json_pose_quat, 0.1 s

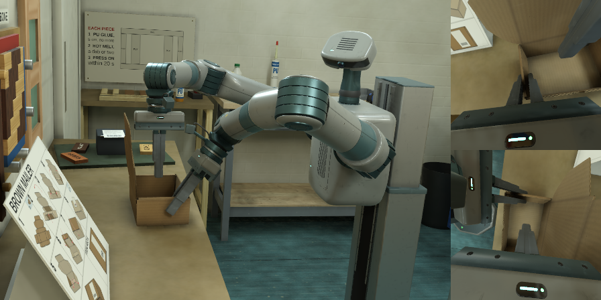R 629 160 115, -1 12 -99, 100 10 0, 0. L 597 245 45, 57 12 -81, 10 -99 -8, 15. Base. Camera 674 1582 551, -15 -96 -25, -99 14 6
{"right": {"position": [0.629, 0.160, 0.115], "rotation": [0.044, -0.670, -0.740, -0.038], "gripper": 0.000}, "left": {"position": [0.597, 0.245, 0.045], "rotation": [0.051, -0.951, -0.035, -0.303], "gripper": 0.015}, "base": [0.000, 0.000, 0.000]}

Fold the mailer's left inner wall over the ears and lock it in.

{"right": {"position": [0.623, 0.228, 0.108], "rotation": [0.081, -0.668, -0.737, -0.072]}, "left": {"rotation": [0.057, -0.950, -0.033, -0.304], "gripper": 0.010}}
